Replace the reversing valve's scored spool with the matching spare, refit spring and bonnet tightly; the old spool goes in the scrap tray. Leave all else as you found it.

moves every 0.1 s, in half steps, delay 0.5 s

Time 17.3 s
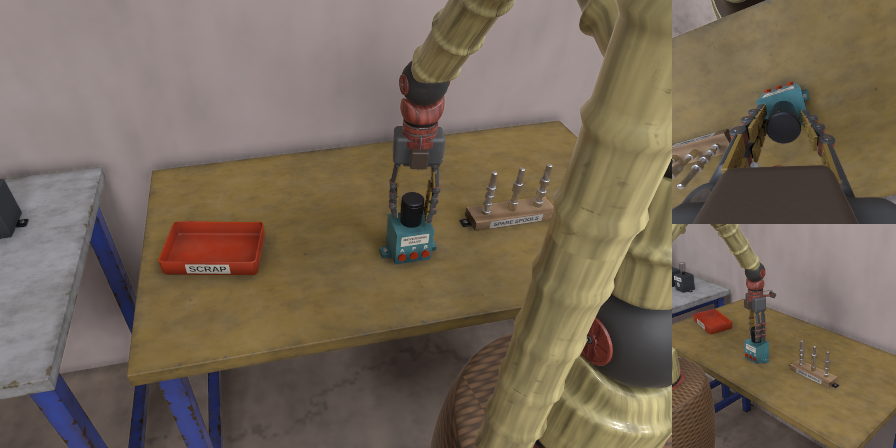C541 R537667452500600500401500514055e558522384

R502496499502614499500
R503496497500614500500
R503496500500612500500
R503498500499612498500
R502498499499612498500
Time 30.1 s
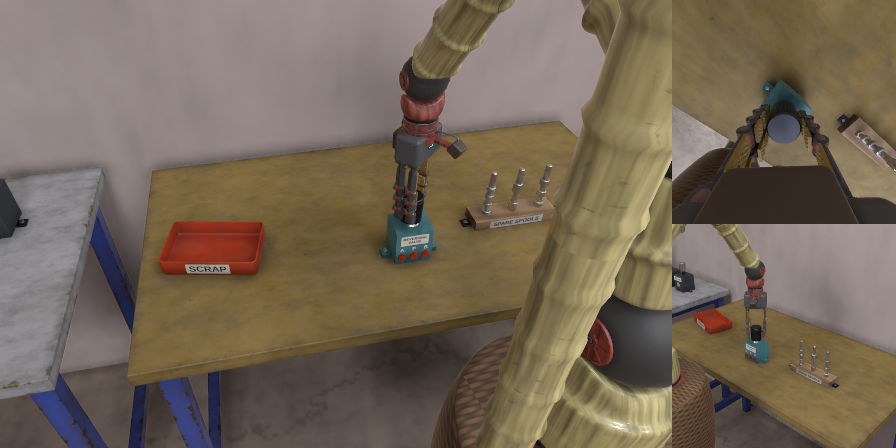C541 R537666452500600500544500590044e558521384

R502496499500396500500
R502496499498396501500
R503494497500398503500
R503494497500412503500
R503494497501430502500
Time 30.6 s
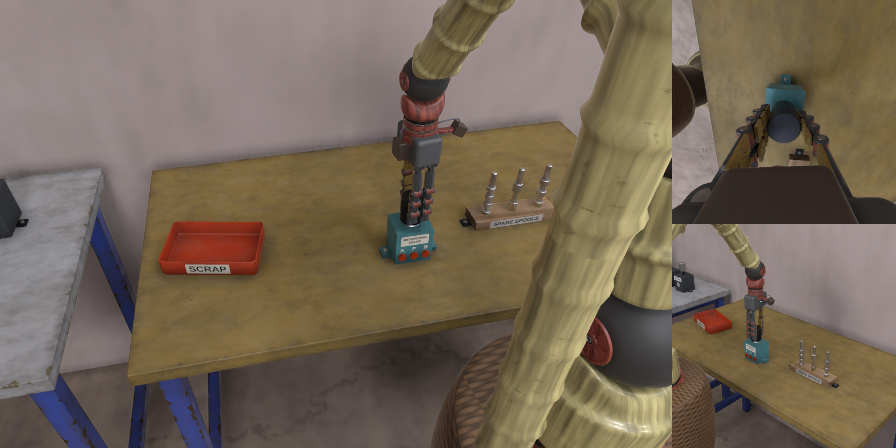C541 R537666452500600500460500591044e558521383

R503494500500460500500
R502494499500486500500
hold
R503496497
R504494499
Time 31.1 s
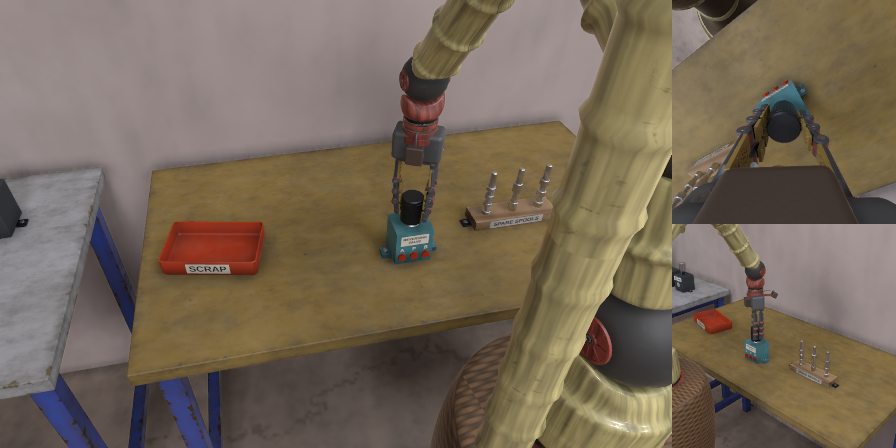C541 R537666452500600500402500517044e558521383

R503484500
R502470499500504500500
R502450499500518500500
R503432497500530500500
R507422496500540500500
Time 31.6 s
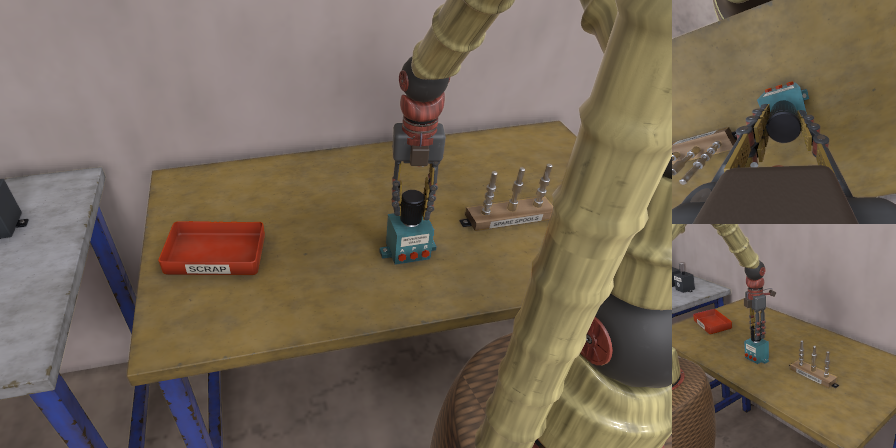C541 R537666452500600500400500505044e558521383

R515426493500546500500
R540462476500552500500
R567500458499556498500
R582526447497556500500
R583534449500552500500
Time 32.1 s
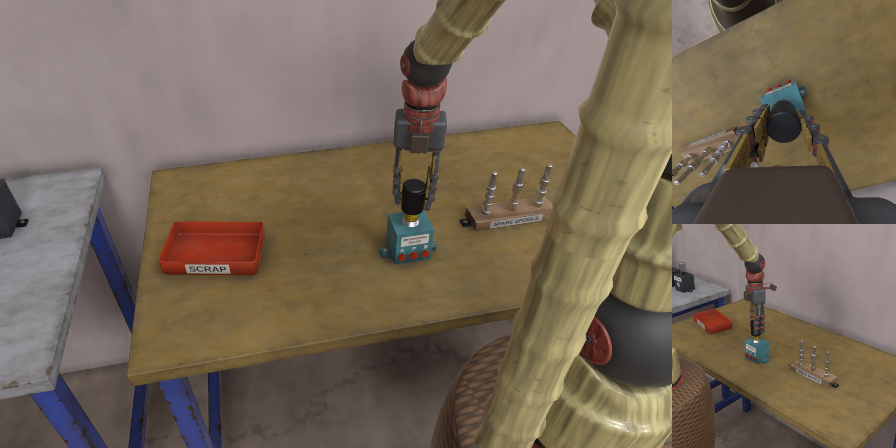C541 R537655452500600500402500521044e561515376

R579546450499552498500
R570554455500552497500e519508515
R550566469500550497500e512518535
R530574482500546497500e504530550
R512582489499542498500e496540562
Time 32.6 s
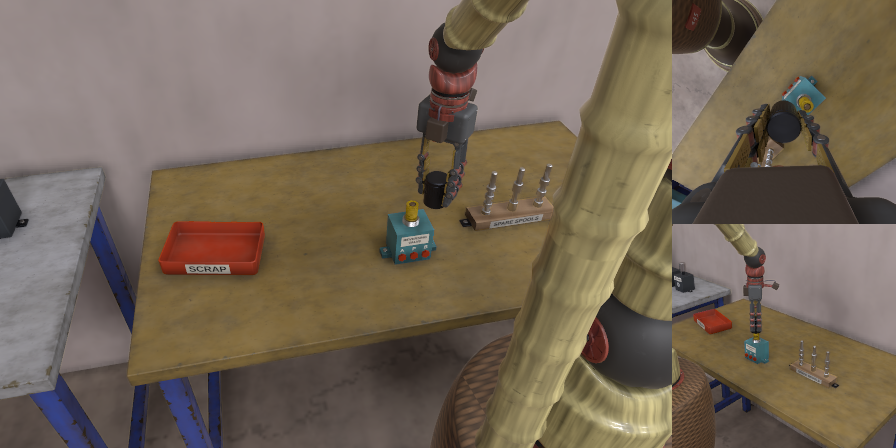C541 R551652443499600500424500565044e568511368

R503580495500540500500
R500570497502536499500
R500556497502528499500
R500540497502518499500
R502526499501510502500
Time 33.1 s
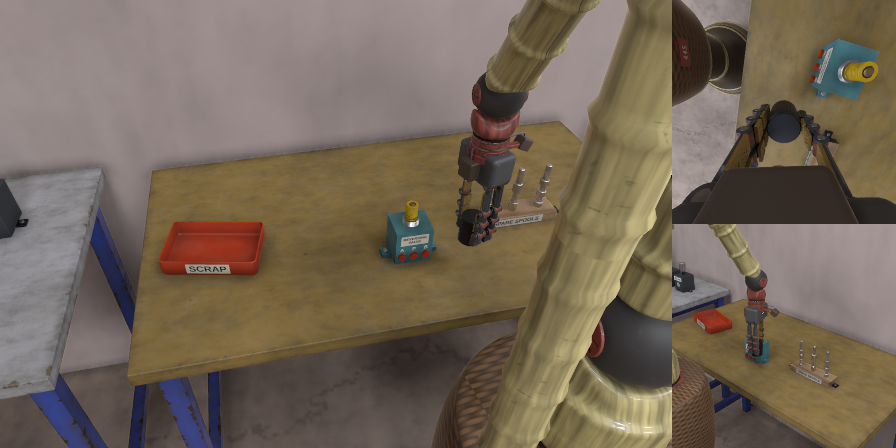C541 R564670435500600500461500592044e570517377

R502516499
R502512496500500500500
hold
R500498500
hold
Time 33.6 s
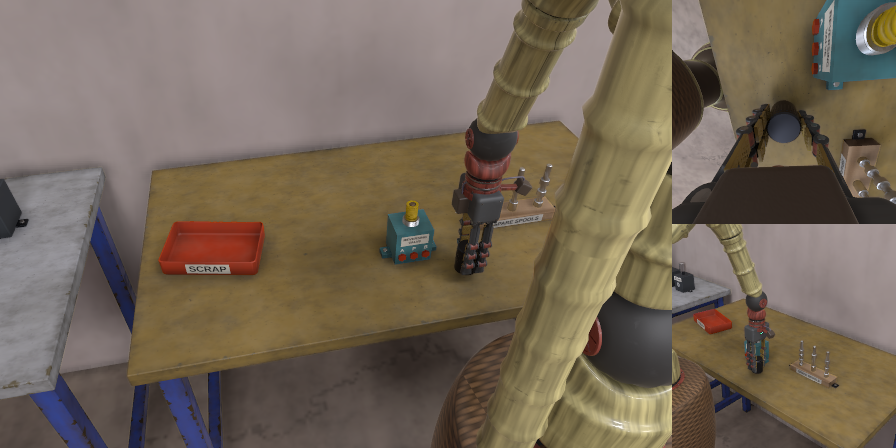C541 R564686435500600499485501599044e569525387

hold
R502500499500500500514
hold
hold
hold
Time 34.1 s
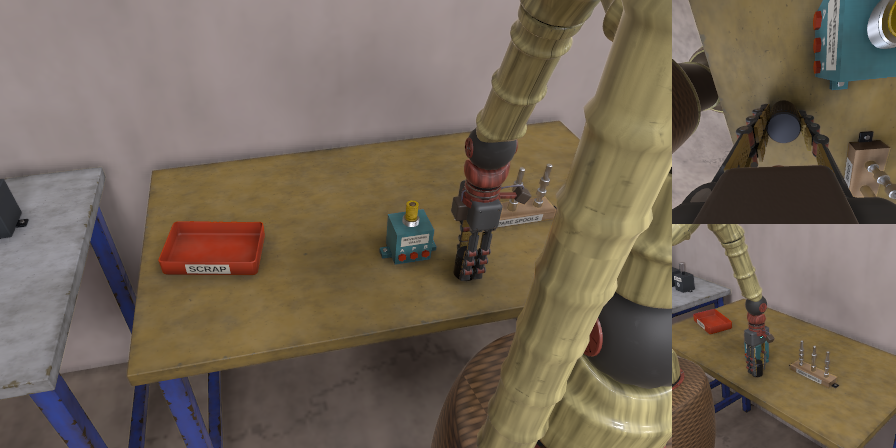C541 R564689435500600500486500599044e569527389

hold
hold
hold
hold
hold
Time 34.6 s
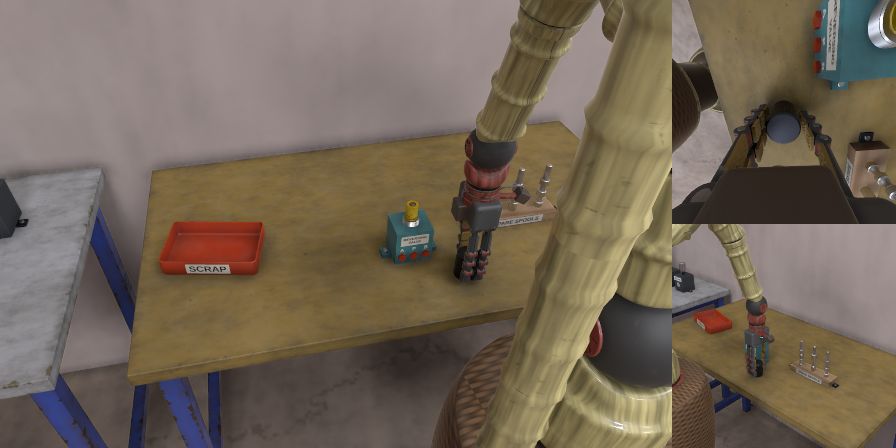C541 R565690435500600500486500599052e569527389

hold
R499498498
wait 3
R502484499500506500500
R502470499500512500500
R500446497501524502500
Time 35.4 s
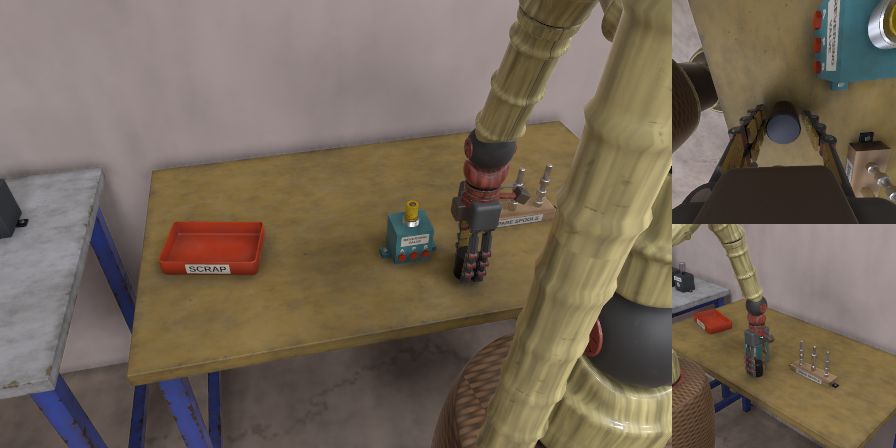C541 R564690435500600500486500599058e569527389

R500424497500534500500
R500402500500544500500
R498390501500552500483
R484390509499560498500
R466400522499564498500
R441424538497562500500
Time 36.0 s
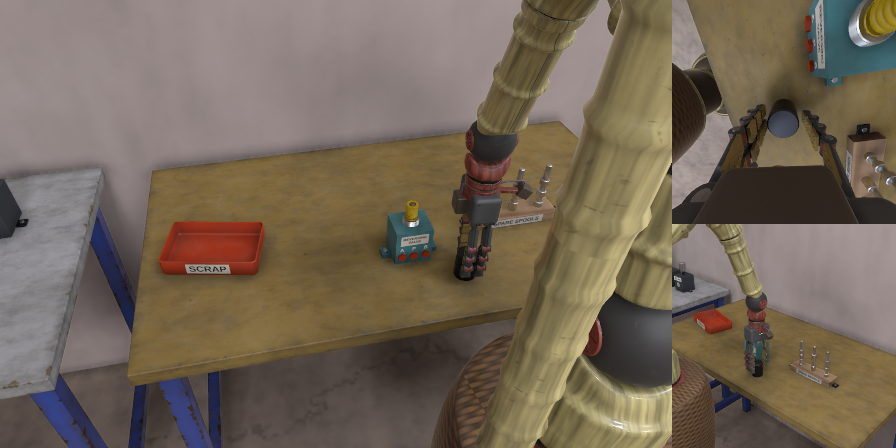C541 R564682435500600500499500600058e570521381

R418448553498560501500
R408466559498558501500
R410480555500558500500
R432514541500558500500
R457550524501556502500
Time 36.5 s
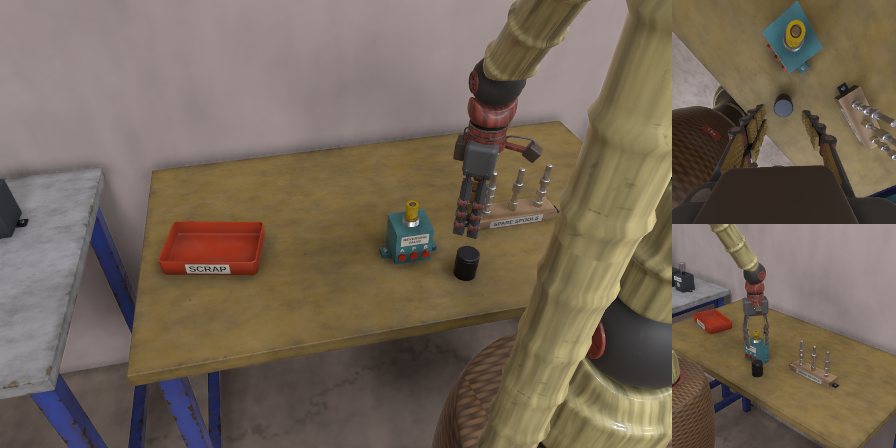C541 R559655438500600501549499587058e569510367

R482566510501546502500
R497564503501534502500
R503550497501518502500
R503532497
R503514497
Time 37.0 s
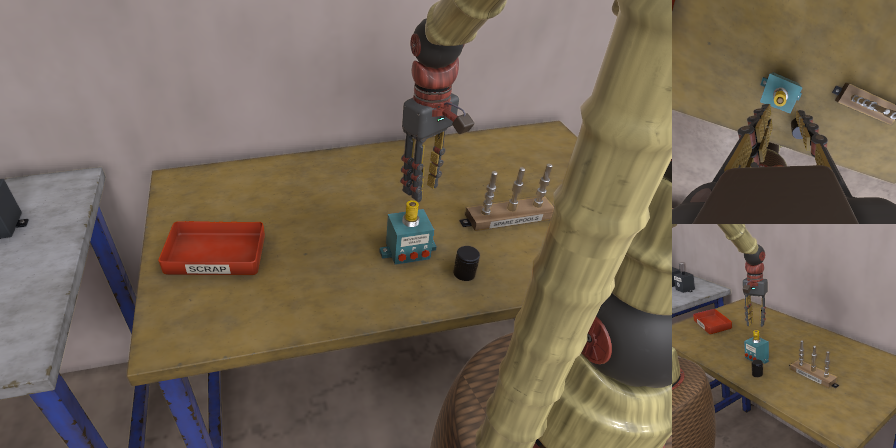C541 R538653451501600499587499549041e560515378

R503504497
hold
hold
hold
hold
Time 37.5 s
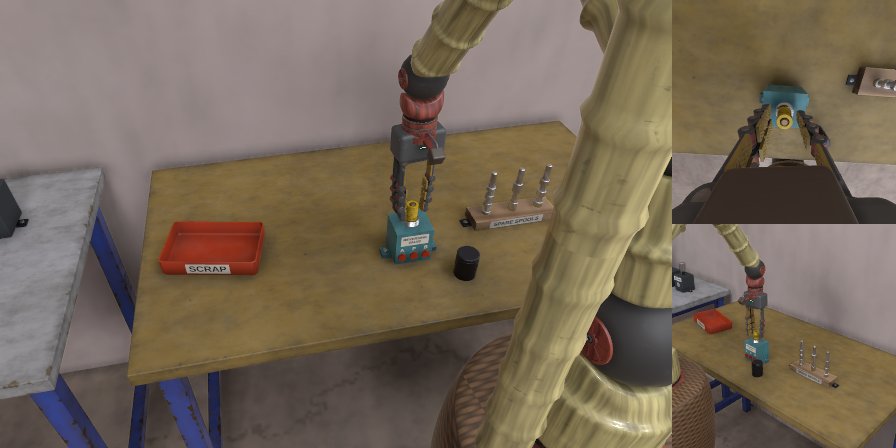C541 R536666452500600500595500530041e558520384

R503496500
hold
hold
hold
R503496497500500500477
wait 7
